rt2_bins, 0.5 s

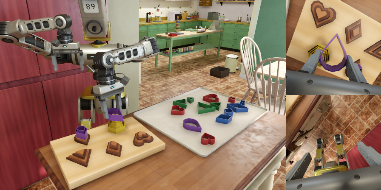R 325 -107 252, 0 0 -100, 0 -100 0, 110. L 575 107 140, 13 12 -98, 67 -74 0, 57. Base. Camera 1341 166 546, -91 7 -40, 7 100 1

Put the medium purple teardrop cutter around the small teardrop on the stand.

0 128 128 128 128 128 128 0 128 128 128 127 128 126 131 128 128 85
